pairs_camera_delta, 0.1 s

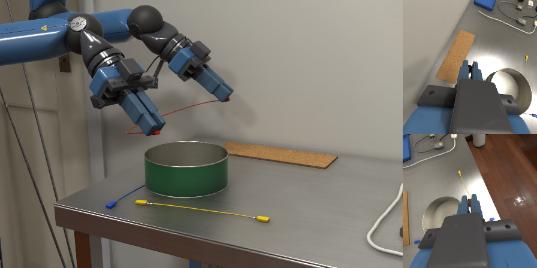R -83 -16 999, 59 74 -31, -65 21 -74, 10. L 48 -86 1231, 74 67 -5, -30 26 -92, 10. Camera 389, -2 -96 -27

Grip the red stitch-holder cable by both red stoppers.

R: position x=+30 y=-9 z=-5 rotation rx=-0.8 ry=-12.3 rz=-4.3 grip=-10 | L: position x=+8 y=+4 z=-40 rotation rx=-0.3 ry=+12.3 rz=+2.5 grip=-10
